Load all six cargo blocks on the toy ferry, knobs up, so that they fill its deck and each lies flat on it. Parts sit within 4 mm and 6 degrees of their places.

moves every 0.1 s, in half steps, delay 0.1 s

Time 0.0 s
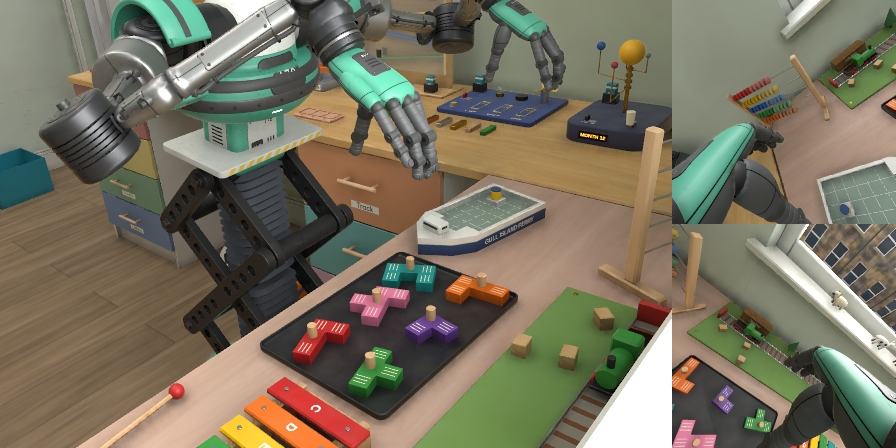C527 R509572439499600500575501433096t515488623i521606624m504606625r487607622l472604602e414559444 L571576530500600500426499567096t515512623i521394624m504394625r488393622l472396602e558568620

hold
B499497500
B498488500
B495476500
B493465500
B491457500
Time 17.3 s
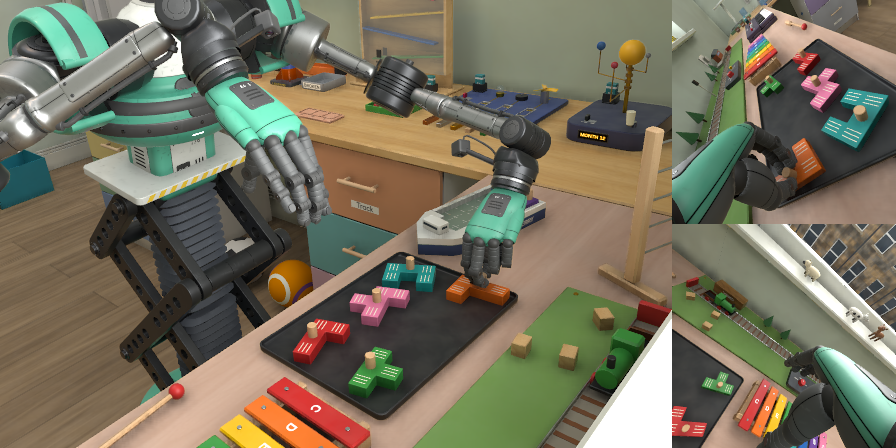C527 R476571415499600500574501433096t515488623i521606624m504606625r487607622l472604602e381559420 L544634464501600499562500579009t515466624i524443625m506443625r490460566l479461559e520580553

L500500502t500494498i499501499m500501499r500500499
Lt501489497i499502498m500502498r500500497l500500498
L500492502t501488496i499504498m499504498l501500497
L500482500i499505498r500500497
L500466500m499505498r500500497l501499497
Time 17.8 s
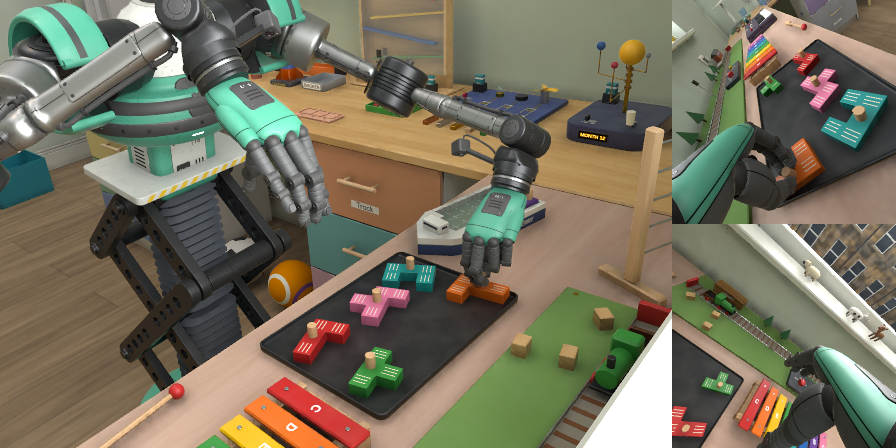C527 R476572415499600500574501433096t515488623i521606624m504606625r487607622l472604602e381559420 L544633465500600499562500579006t515464623i524443625m506443625r490460563l479461557e520580553

L500454500t501492498m500505498
L499446506500494500500r500500497l500500498
L500444514500488502500r500499497l500500498e518486532
L501446528500478502500e518490556
L502450540500468500500t500491497r500499497l500499498e518494572
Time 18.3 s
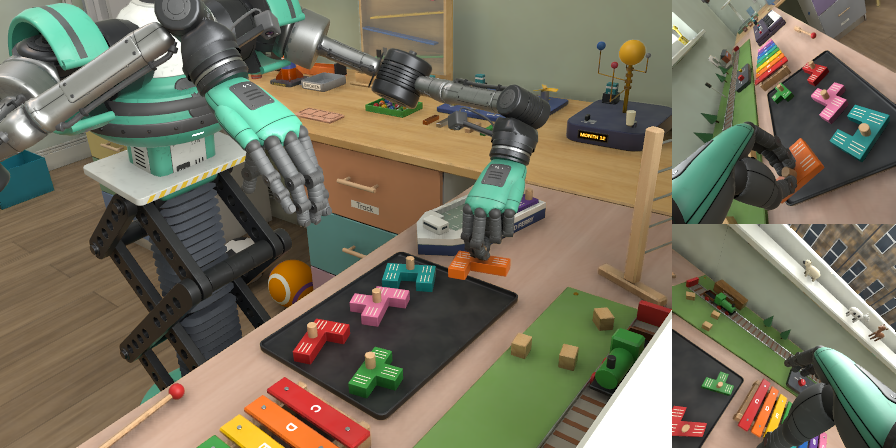C527 R476572415499600500574501433096t515488623i521606624m504606625r487607622l472604602e381559420 L544621466500600499557501582006t516464624i524443625m506444625r490459559l479461554e523578557

L502462556500462500500
L502476568500462500500
L502486574500462500500r500499498l500499499
L500494574500464502500
L500500574500464502500
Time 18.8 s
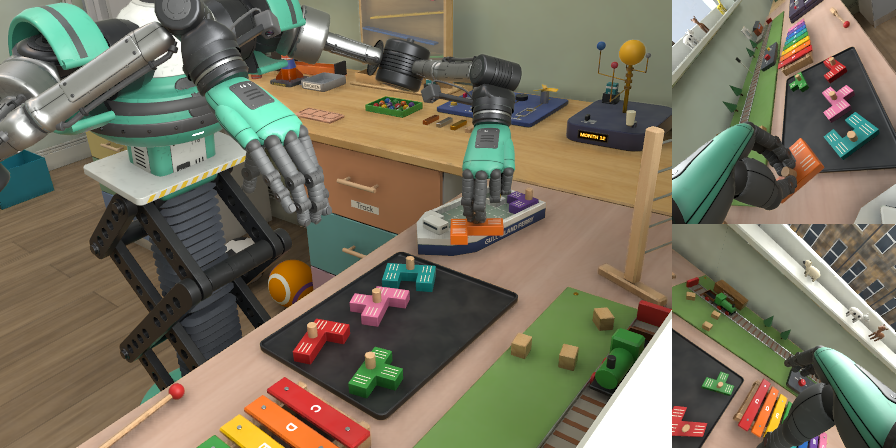C527 R476572415499600500574501433096t515488623i521606624m504606625r487607622l472604602e381559420 L544614482501600499528500596006t516464624i524443625m506444625r490458557l478459551e525577579

L502500574500462502500
L502500574500462500500
L502500574500462500500
L502500574500462500500
L502500574500462502500
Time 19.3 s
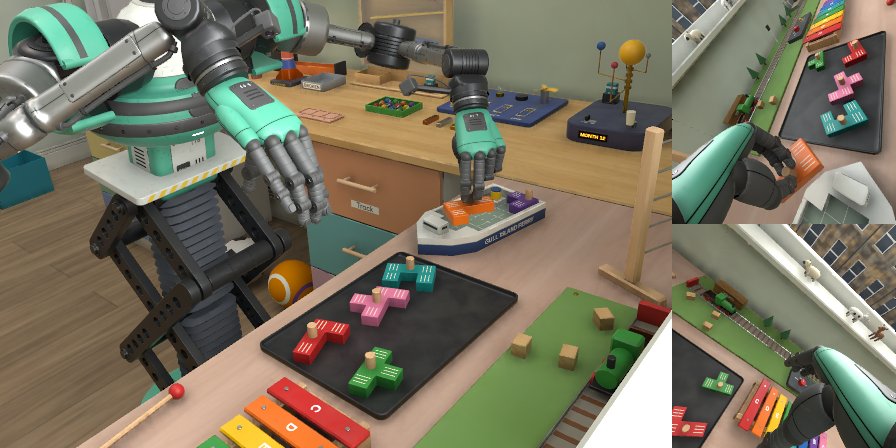C527 R476572415499600500574501433096t515488623i521606624m504606625r487607622l472604602e381559420 L544614501501600499495501600006t516464624i524443625m506444625r490458556l478459551e521571603

L502502574500464502500
L502504576502464500500t499492498r500499500l500499500
L502508574502462500500
L502510572500462500500
L501512562500462502500
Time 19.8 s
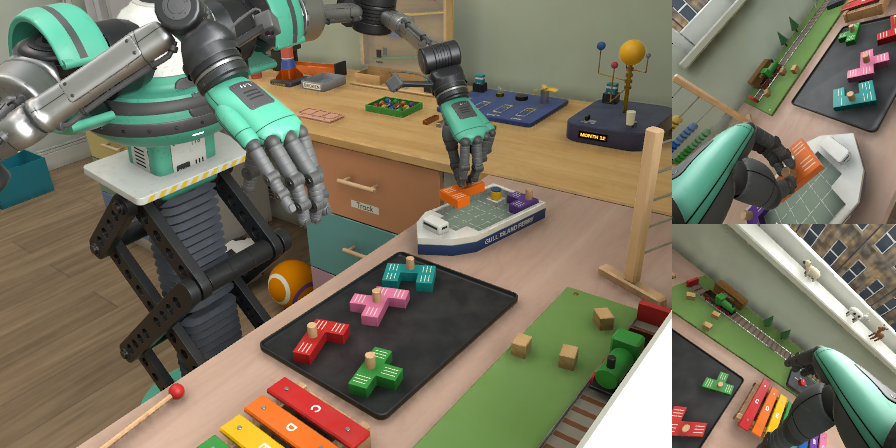C527 R476572415499600500574501433096t515488623i521606624m504606625r487607622l472604602e381559420 L544615520501600500462500593006t515464624i524443625m506444625r490457556l478458551e514555622

L502510550500464502500
L502508532500472500500t499495498i499503499m500503498
L500506520500482500500
L501504510m500503499
Lt499494498
